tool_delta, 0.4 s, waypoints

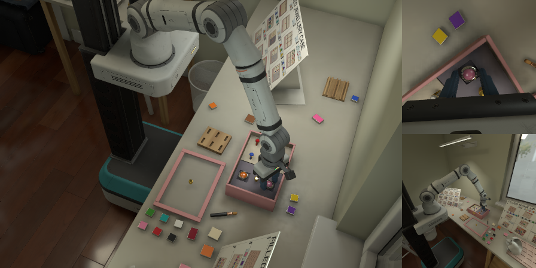R 220 1215 708, 5 100 -7, -81 0 -59, 39. Base. Camera 1279, 0 80 60, 100 0 0

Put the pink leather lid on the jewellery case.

R500500496500500500506 B500500500
